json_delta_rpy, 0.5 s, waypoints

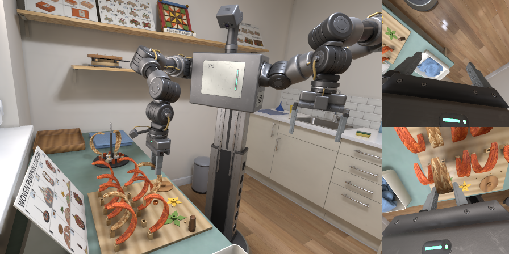R 580 -38 242, 3 -2 -100, -48 -87 0, 36. L 430 430 442, 0 0 -100, 0 100 0, 110. Base. Camera 1155 415 598, -85 -47 -25, -50 86 7

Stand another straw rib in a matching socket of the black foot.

{"right": {"position": {"x": -20.7, "y": -55.2, "z": 108.9}, "rotation": {"roll": 0.2, "pitch": 0.4, "yaw": -0.5}, "grip": 0.00}, "left": {"position": {"x": -0.2, "y": 0.1, "z": 0.1}, "rotation": {"roll": 0.0, "pitch": -0.1, "yaw": 0.0}}}
